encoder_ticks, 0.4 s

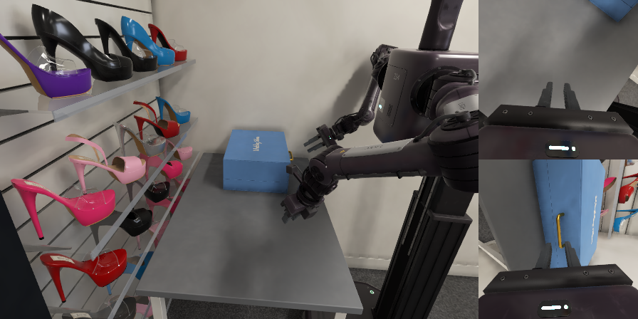R joints 44 107 -125 133 43 -11 -31, 313 -361 145, 81 8 -58, 57 6 82, 26. L joints 88 72 -122 126 -32 -17 79, 392 179 116, 30 -37 -88, -78 -63 0, 22. Torso joints 809. Base. Camera 436 890 629, 15 -90 -42, -98 -18 2
2552,3262,625,3565,2541,1927,1701,26,3049,2869,661,3484,1679,1860,2946,22,809,0,0,2048

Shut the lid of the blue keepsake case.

2544,3279,618,3577,2550,1943,1691,26,3049,2869,661,3484,1678,1860,2946,22,809,0,0,2048
